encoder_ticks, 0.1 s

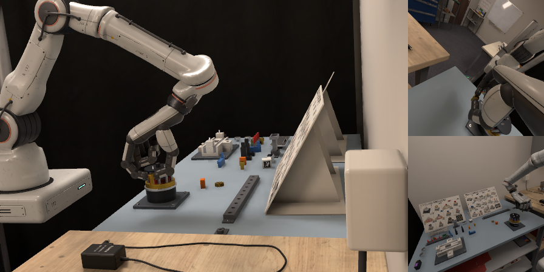R joints 3 28 94 -50 118 128, 497 -79 97, -3 -2 -100, -97 -22 4, 2, tips 25 50 154, 25 84 156, 9 62 93, -14 58 82, -31 59 75. Torso joints 506. Base. Camera 948 -1182 424, -26 95 -19, 96 25 -9
2077,2371,3116,1484,3386,3502,2,25,50,154,25,84,156,9,62,93,-14,58,82,-31,59,75,506,0,0,2048

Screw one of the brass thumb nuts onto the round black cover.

1996,2322,3155,1454,3406,3459,0,24,53,153,25,81,155,9,63,91,-15,60,81,-30,59,75,506,0,0,2048
